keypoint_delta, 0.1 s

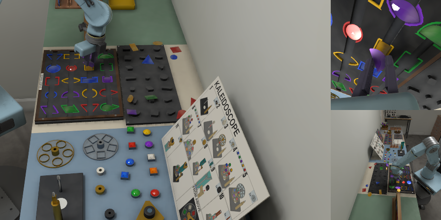R -203 822 1145, -16 99 0, 63 10 77, 23. Base. Camera 1672, 6 68 73, 100 -8 0

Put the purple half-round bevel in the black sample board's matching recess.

R483501448507499495482497498
